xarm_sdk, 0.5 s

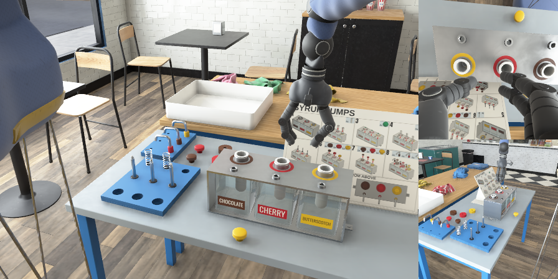R 528 -661 247, 0 4 -100, 14 99 4, 42, tips 0 -33 176, 15 31 178, -15 32 178. Base. Camera -485 -648 727, 87 23 -44, 24 -97 -2
arm.set_servo_cartesian([528.2, -660.6, 246.5, 177.6, -0.1, 172.0])
arm.set_gripper_position(236)
arm.move_thumb(0.0, -33.3, 176.4)
arm.move_index(15.2, 31.5, 178.0)
arm.move_middle(-15.2, 31.6, 177.9)
base.move(0.0, 0.0, 0.0)

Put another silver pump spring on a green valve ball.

arm.set_servo_cartesian([561.0, -539.1, 236.5, 177.1, -0.4, 172.0])
arm.set_gripper_position(238)
arm.move_thumb(0.0, -34.1, 176.1)
arm.move_index(15.2, 32.1, 177.6)
arm.move_middle(-15.2, 31.8, 177.9)
base.move(-0.1, 0.0, 0.0)
